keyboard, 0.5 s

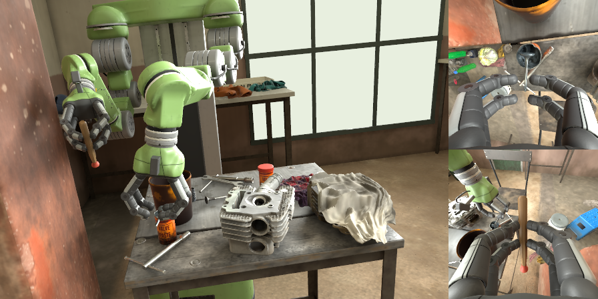R -318 174 725, 27 58 -77, -95 0 -33, 7, tips 18 -11 146, 18 12 146, -18 12 145, -18 -12 145. L -164 311 606, -20 98 -3, 98 20 -3, 16, tips 19 16 131, 18 -16 131, -18 -16 131, -18 16 130. Base. Camera 398, -3 29 96, 100 9 0

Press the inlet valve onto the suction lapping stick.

R> x7 L> f5 w1 x1
